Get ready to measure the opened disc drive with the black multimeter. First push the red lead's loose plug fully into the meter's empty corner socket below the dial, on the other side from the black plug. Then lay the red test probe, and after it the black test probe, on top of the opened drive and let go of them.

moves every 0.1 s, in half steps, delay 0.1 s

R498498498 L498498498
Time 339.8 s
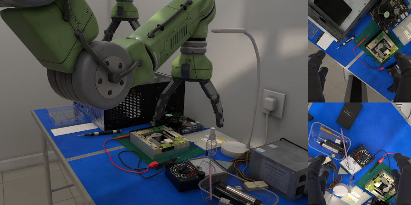C517 R520555406500600500404500528126t518426647i518574647m482574647r482426647e474520350 L473523500500600500596500472126t518574647i518426647m482426647r482574647e427475439

R496500500500496500500t500506500i500494500m500494500r500506500 L492498497
R494502503502488500500t500512500i500489500m500489500r500511500 L485500493
R491506507502476502500t500511500i500489500m500489500r500511500 L477502490
R487508511502466504500t500509499i500490499m500490499r500510499 L473502489
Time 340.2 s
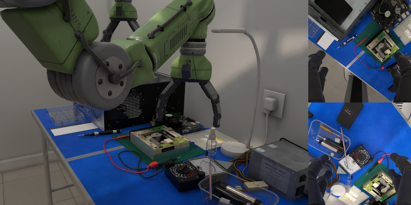C517 R520556407499600501402499519110t518437647i518563647m482563647r482437647e474520350 L471523499500600500596500472126t518574647i518426647m482426647r482574647e425476438

R483508514504458504500t500506500i500489500m500489500r500511500 L465502487
R483510516504454504500t500505500i500489500m500489500r500511500 L456504486
R483512516504452504500t500505500i500488500m500488500r500512500 L450504483
R483512516504452504500t500507500i500489500m500489500r500511500 L448506481
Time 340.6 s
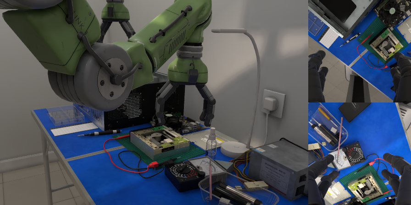C517 R517558410496600502401496487089t518445647i518550647m482550647r482450647e475521351 L463524496500600500596500472126t518574647i518426647m482426647r482574647e420481435

R481512516504452504500t500508500i500489500m500489500r500511500 L448506481
R481512516504452504500t500508500i500488500m500488500r500512500 L446506481
R483510516506452503500t500509500i500488500m500488500r500512500 L446504481e466506477
R484510518506452503500t500509500i500488500m500488500r500512500 L446506481
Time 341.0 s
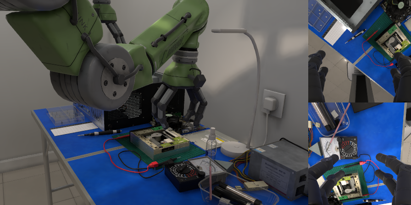C517 R513561414492600503412494453064t518455647i518536647m482536647r482464647e475521352 L452525493500600500596500472126t518574647i518426647m482426647r482574647e412484430

R484512518504452504500t500509500i500488500m500488500r500512500 L446506481
R483514516504452504500t500511500i500489500m500489500r500511500 L446508481
R483510516506452503500t500512500i500494500m500494500r500506500 L446506483
R483510516504452504500t500512500i500497500m500497500r500504500 L448506481
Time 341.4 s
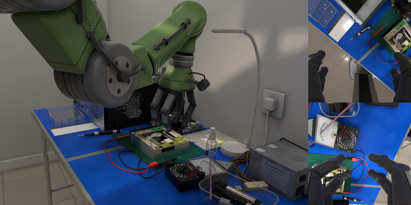C517 R510564418488599503434494425038t518469647i518523647m482523647r482477647e476520353 L441527489500600500596500472126t518574647i518426647m482426647r482574647e405487424

R484512518504452504500t500506498i500490497m500490497r500510497 L448506481
R484514518504452504500t500519493i500471487m500471487r500529487 L448506481
R484516518504452504500t500503500i500501500m500501500r500498500 L446506481
R482516518506452503500t500509499i500493498m500493498r500507498 L446506481
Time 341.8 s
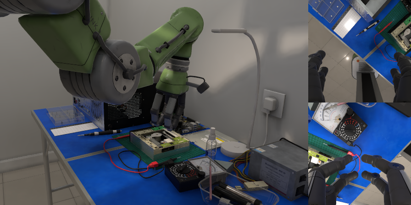C517 R507567421485599501460494408006t518484643i518506641m482506641r482494641e478520355 L432528486500600500596500472126t518574647i518426647m482426647r482574647e400489420

R480520518506452503500t500494503i500516506m500514505r500486505 L446506481
R482522520504452504500 L448506481
R480528522504450504500 L452506483
R478534524504452504500t500498501 L456506484
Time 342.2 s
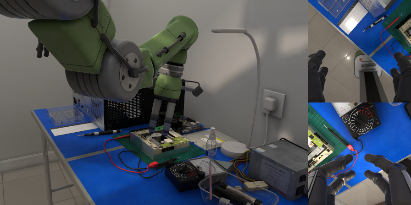C517 R502572426482598497500497400025t518479646i518520646m482520646r482480646e479520360 L420530482500600500596500472126t518574647i518426647m482426647r482574647e393490413

R476542524504458504500 L462504486e485510485
R478548524504466504500e504502518 L471504489e489514489
R482546518504478502500e501500512 L477502490
R487532513e501500508 L481500492
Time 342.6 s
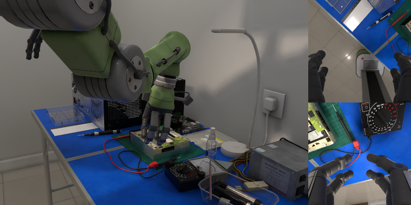C517 R498582432481598495525500403027t518478647i518521647m482521646r482479646e480521364 L413530480500600500596500472126t518574647i518426647m482426647r482574647e390492410

R492522505 L487502493
hold
R500500498500500500500
hold
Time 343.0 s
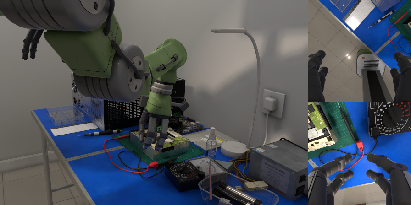C517 R497585432481598495526500403027t518478647i518521647m482521646r482479646e480522364 L411531479500600500596500472126t518574647i518426647m482426647r482574647e390493410

hold
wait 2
R500498496 L498498496
hold
hold
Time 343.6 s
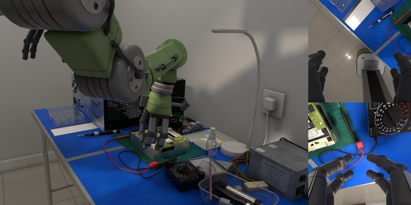C517 R497585432481598495526500403027t518478647i518521647m482521646r482479646e480522364 L411531479500600500596500472126t518574647i518426647m482426647r482574647e390493409

R500502498
R500514500
R500528500
R500540500 L500498498
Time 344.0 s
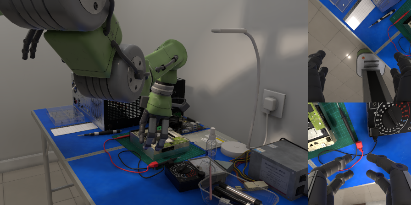C517 R497587432481598495526500403027t518478647i518521647m482521646r482479646e480523364 L411531479500600500596500472126t518574647i518426647m482426647r482574647e390493409

R500546500
R500546498
R500540498
R498532498
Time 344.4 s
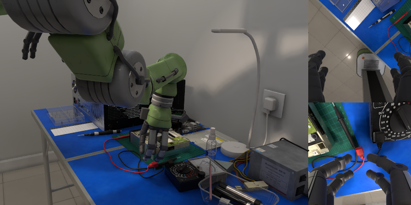C517 R497596432480598494526500403027t518478647i518521647m482521646r482479646e481525365 L411531479500600500596500472126t518574647i518426647m482426647r482574647e390492409

R498524500
R500514498
hold
R500500498
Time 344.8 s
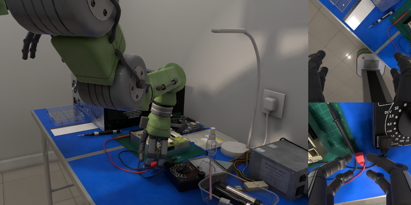C517 R497601432481598495526500403027t518478647i518521647m482521646r482479646e481526365 L411531479500600500596500472126t518574647i518426647m482426647r482574647e390492409

hold
Rt500503500i500497500m500498500r500502500
Rt500505500i500495500m500496500r500504500
Rt500505500i500495500m500496500r500504500
Rt500505500i500495500m500496500r500504500
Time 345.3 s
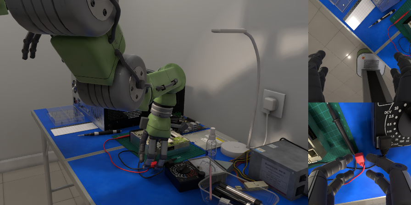C517 R497601432481598495526500403020t518482647i518519647m482519646r482481646e481526365 L411531479500600500596500472126t518574647i518426647m482426647r482574647e390492409

Rt500505500i500495500m500496500r500505500
Rt500505500i500495500m500496500
Rt500500499i500499499m500495500r500505500
Rt500499499m500495500r500505500
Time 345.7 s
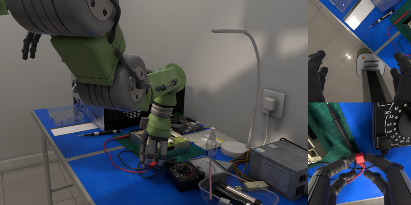C517 R497601432481598495526500403014t518486647i518516647m482515646r482486646e481526365 L411531479500600500596500472126t518574647i518426647m482426647r482574647e390492409

Rm500495500r500505500
Rm500495500r500505500
Rm500495500r500505500
Rm500495500r500505500
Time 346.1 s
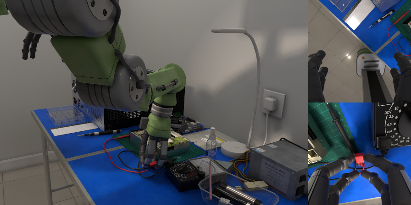C517 R497601432481598495526500403015t518485646i518516646m482508647r482492647e481526365 L411531479500600500596500472126t518574647i518426647m482426647r482574647e390492409

Rt500509497i500487495m500488494r500512494
Rt500519491i500473487m500475484r500525484
Rt500526486i500464479m500466475r500534475
hold
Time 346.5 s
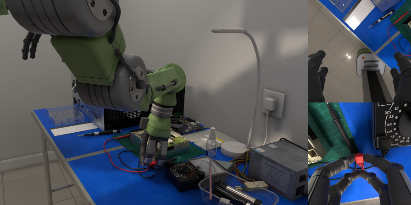C517 R497601432481598495526500403011t518487646i518514646m482505646r482495646e481526365 L411531479500600500596500472126t518574647i518426647m482426647r482574647e390492409

Rm500467477
hold
hold
R500480498
R500458498
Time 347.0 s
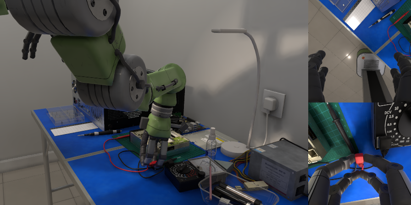C517 R497601432481598495526500403010t518487645i518513645m482505645r482495645e481526365 L411531479500600500596500472126t518574647i518426647m482426647r482574647e390492409

R502444496498500500500
R505442491496502498500
R518454476488504497500
R530474457480508496500
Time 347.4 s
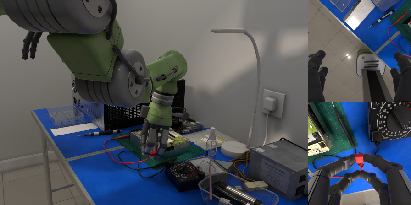C517 R498589431482598493525498403010t518487645i518513645m482505645r482495645e481523364 L411531479500600500596500472126t518574647i518426647m482426647r482574647e390492409

R539490446473510495500
R543500444469510493500
R545504441469510493500
R543506444471510493500
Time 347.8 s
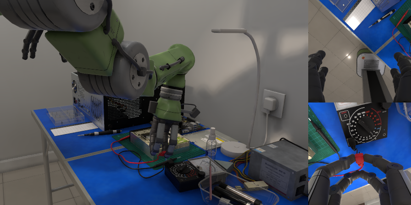C517 R507588420484596476517479404010t518487645i518513645m482505645r482495645e483520366 L411531479500600500596500472126t518574647i518426647m482426647r482574647e390492409

R536512452475508492500
R527520463481506494500
R514524477490504497500
R505524489
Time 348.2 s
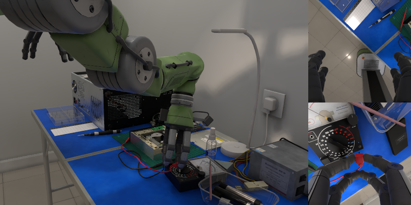C517 R513590411486592463511465407010t518487645i518513645m482505645r482495645e485519368 L411531479500600500596500472126t518574647i518426647m482426647r482574647e390492409

R500514498
hold
R498500498
hold
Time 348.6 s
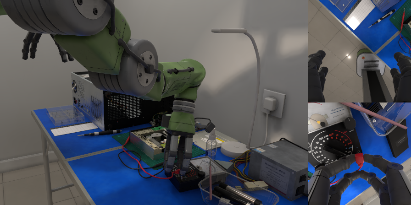C517 R514593410486591462510463408010t518487645i518513645m482505645r482495645e485520368 L411531479500600500596500472126t518574647i518426647m482426647r482574647e390492409

hold
hold
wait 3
R502500498498500502500
R502502498
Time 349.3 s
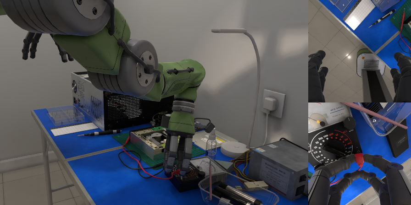C517 R514594410486591461511463408010t518487645i518513645m482505645r482495645e485520369 L411531479500600500596500472126t518574647i518426647m482426647r482574647e390492409

R500502498500500502500
R500502500
R502500500
hold
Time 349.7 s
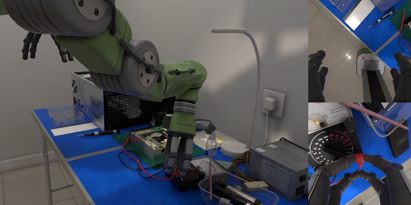C517 R514594410485591461511463408010t518487645i518513645m482505645r482495645e486520369 L411531479500600500596500472126t518574647i518426647m482426647r482574647e390492409

R502498498
hold
R500500498
R498500498
R496500498
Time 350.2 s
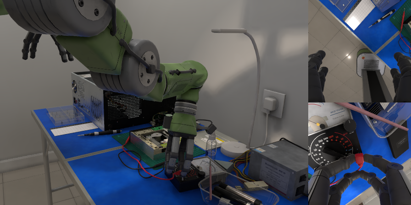C517 R514594410485591461511463408009t518487645i518513645m482505645r482495645e486520369 L411531479500600500596500472126t518574647i518426647m482426647r482574647e390492409

R496500498
R496500498
hold
R500500500
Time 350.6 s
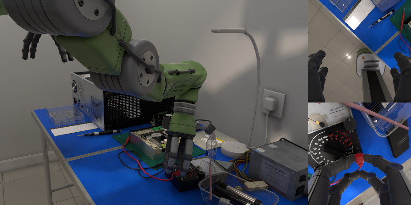C517 R514594410485591461511463408009t519488645i518513645m482505645r482495645e485520369 L411531479500600500596500472126t518574647i518426647m482426647r482574647e390492409

R502500500
R502500500
R502500500
hold
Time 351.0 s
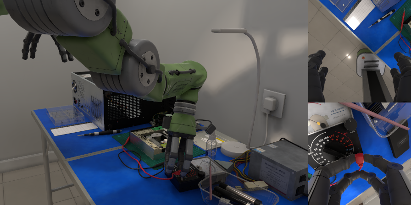C517 R514595410485591461511463408009t519488645i518513645m482505645r482495645e486520369 L411531479500600500596500472126t518574647i518426647m482426647r482574647e390492409

R500500498
R498500498
R498498498504500502500
R497498494512500503500
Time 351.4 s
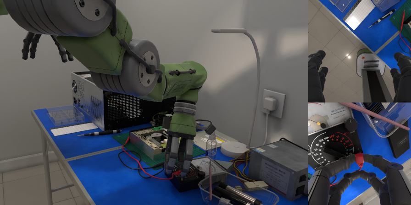C517 R514595410485591462511463408009t519488645i518513645m482505645r482495645e486520369 L411531479500600500596500472126t518574647i518426647m482426647r482574647e390492409

R501498492521500506500
R501498490525498506500
R501498490527500505500
R501498490529500507500
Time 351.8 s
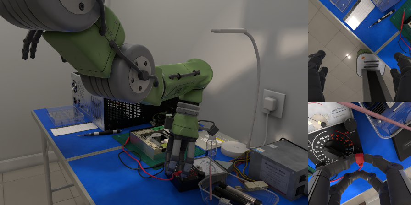C517 R514594409481596478512480403009t519488645i518513645m482505645r482495645e482522361 L411531479500600500596500472126t518574647i518426647m482426647r482574647e390492409

R503500488529500507500
R503500488527500507500
R501500490520500504500
hold
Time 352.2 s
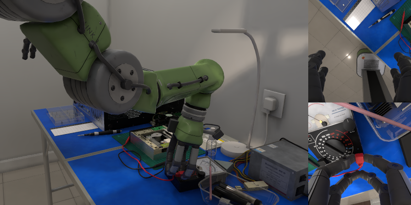C517 R515594408476597496513499401009t519487645i518513645m482505645r482495645e478523354 L411531479500600500596500472126t518574647i518426647m482426647r482574647e390492409

hold
hold
R500504498t500534477i500453463m500456460r500544460
R500508498500500502500t500539471i500448453m500451450r500549449
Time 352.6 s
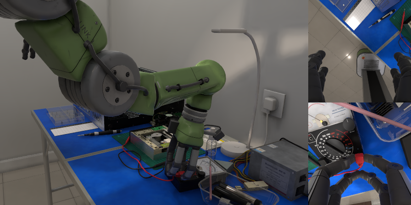C517 R515594408476597497513500401009t519488645i518513645m482505645r482496645e477524354 L411531479500600500596500472126t518574647i518426647m482426647r482574647e390492409

R498512496t500540470i500448451m500451448r500549448
R497514494t500539471i500447451
R495516494
R495518492
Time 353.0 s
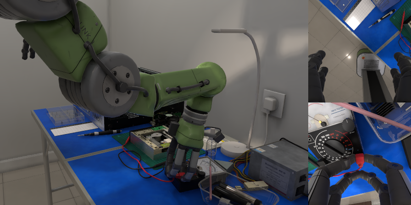C517 R514596408476597497513500401008t519489644i518513645m482504645r482496645e477524354 L411531479500600500596500472126t518574647i518426647m482426647r482574647e390492409

R495518492
R495522490
R495526490
R500500498500500500500
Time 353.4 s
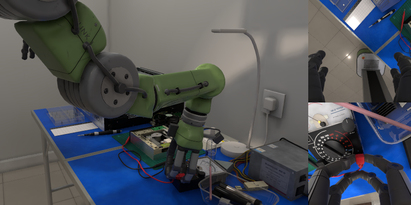C517 R514597408477597498513501401008t518489644i518513645m482504645r482496645e477524354 L411531479500600500596500472126t518574647i518426647m482426647r482574647e390492410

R500498498498500502500
hold
hold
hold
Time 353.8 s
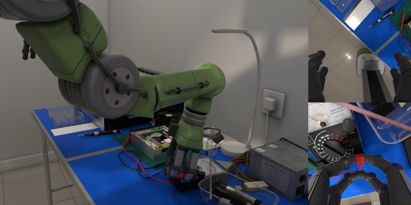C517 R515596408476597497513500401008t519489644i518513645m482504645r482496645e477524354 L412531479500600500596500472126t518574647i518426647m482426647r482574647e390492410

hold
R500500496t500529482i500457470m500460467r500540467
Rt500509496i500485494m500486493r500514493
Rt500499500i500500501m500500501r500500501
Rt500499500i500501500m500501500r500499500
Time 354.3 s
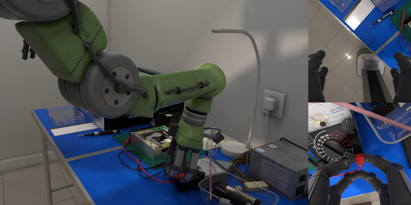C517 R515596407476597497513500401012t519486645i518515646m482506646r482494646e477524353 L411531479500600500596500472126t518574647i518426647m482426647r482574647e390492409

Rt500499499i500501499m500501499r500499499
Rt500499500i500502500m500501499r500499499
R500500498498500500500t500498500i500503500m500502499r500498499
hold
Ri500501500m500501500r500499500
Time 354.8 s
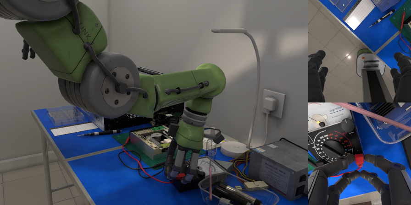C517 R515596407476597496513500401017t519484644i518517646m482508645r482492645e477524354 L411531479500600500596500472126t518574647i518426647m482426647r482574647e390492409

Rt500499500i500498500
R498498498
R498488498
R498478500502500496500
R500474500
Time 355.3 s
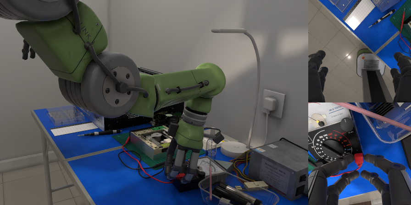C517 R514595407477597497513500401016t519483644i518516646m482509645r482491645e477524353 L411531479500600500596500472126t518574647i518426647m482426647r482574647e390492409

R500478498500500496500t500500501i500501501m500505501r500495501
R500486500i500502501m500508501r500492501
R498494500t500500502m500508501r500492501
Rt500499501
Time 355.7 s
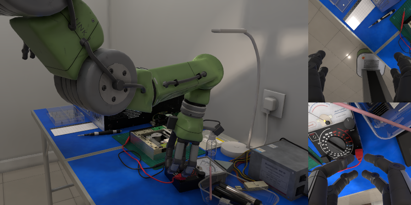C517 R514591407479598497513499401017t519483645i518517646m482513646r482487646e476523352 L411531479500600500596500472126t518574647i518426647m482426647r482574647e390492409

Ri500501500r500497500
Rt500502500i500497500m500497500r500503500
Rt500504500i500495500m500496500r500504500
Rm500496500r500504500
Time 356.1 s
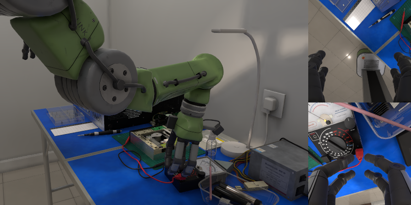C517 R514591408479598497513499401016t519484646i518516646m482516646r482484646e476523353 L411531479500600500596500472126t518574647i518426647m482426647r482574647e390492409

Rt500504500i500495500m500496500r500505500
Rt500504500m500496500
Rt500505498i500491497m500491497r500509497
Rt500517492i500475487m500475487r500525487
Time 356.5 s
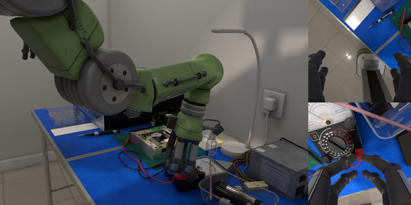C517 R514591407479598497513499401003t519490646i518509646m482510646r482491646e476523353 L411531479500600500596500472126t518574647i518426647m482426647r482574647e390492409

Rt500503499i500495498m500495498r500505498
R500500498t500502500i500497499m500496499r500504499
R500504500t500497502i500506503m500505503r500495503
R500508500t500499500i500501500m500500501r500501500
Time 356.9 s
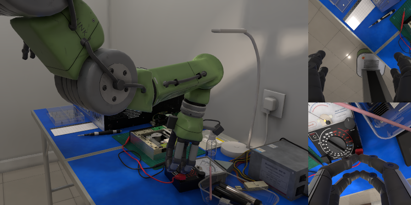C517 R515592408479598497513499401000t519492646i518506645m482507645r482493645e476523353 L411531479500600500596500472126t518574647i518426647m482426647r482574647e390492409

R498510500t500498501i500504502m500503501r500496501
R498512498t500499501r500498501
R498516496i500504502
R495520494
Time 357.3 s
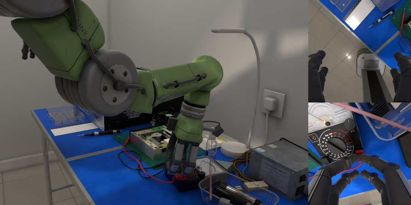C517 R515593408480598497513499401001t519490647i518507644m482510646r482490647e476523353 L411530479500600500596500472126t518574647i518426647m482426647r482574647e390492409

R495522494i500505504
R493526495i500506505
R493530495i500507505
R493534493i500508506
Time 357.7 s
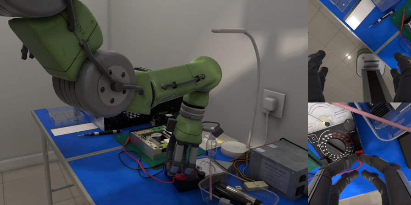C517 R515593408481598498513500401001t518490647i518506643m482510646r482490647e476524352 L411530479500600500596500472126t518574647i518426647m482426647r482574647e390492410

R491536491i500509507
R493536491i500510507
R502502500498500502500t500501500i500511508
R500500500498500504500i500512508
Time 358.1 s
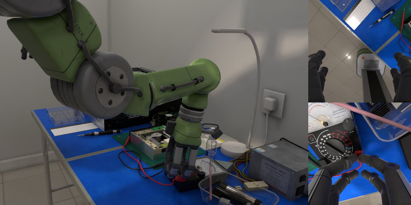C517 R515594407482598498513500401000t518489647i518505643m482510646r482490647e476524352 L411530479500600500596500472126t518574647i518426647m482426647r482574647e390492410

Ri500514507 L504500502
Ri500512505
hold
Ri500512504
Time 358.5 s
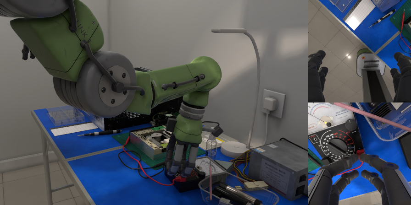C517 R515593408481598497513500401002t518491647i518508647m482510646r482490647e476524352 L411531479500600500596500472126t518574647i518426647m482426647r482574647e390493410

R497510494498498504500t500496500i500516504m500504500r500496500
Rt500490500i500524503m500509500r500491500
R497508494498500504500t500489500i500528502m500510500r500490500
R495504492t500493500i500528502
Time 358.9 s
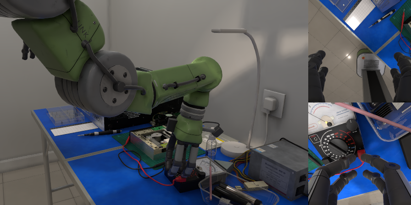C517 R515593408480598497513500401018t518482647i518515647m482517646r482483647e476524353 L411531480500600500596500472126t518574647i518426647m482426647r482574647e390493410

R495498492i500525501r500496500
R497486494
R500468496i500503500
R500450498i500488499
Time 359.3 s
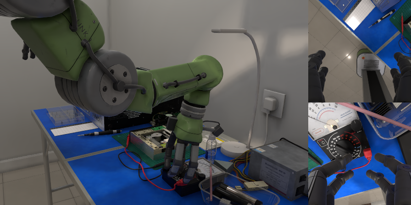C517 R515591408479598497513499401043t518479647i518538648m482521646r482479647e476523353 L411531479500600500596500472126t518574647i518426647m482426647r482574647e390493409

R500448500i500484499
R500456500i500488499
R500470500i500493499
R500486498
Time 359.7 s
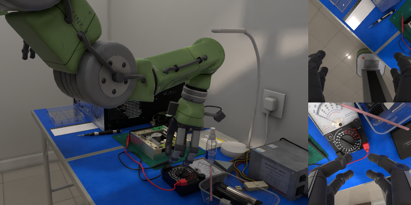C517 R515581408479598497513500401027t518479647i518522647m482521646r482479647e476520352 L411531479500600500596500472126t518574647i518426647m482426647r482574647e390492409

hold
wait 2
Rt500498501i500501501m500502501r500498501
Rt500488503i500512503m500512503r500488503
Rt500470504i500530504m500530504r500470504
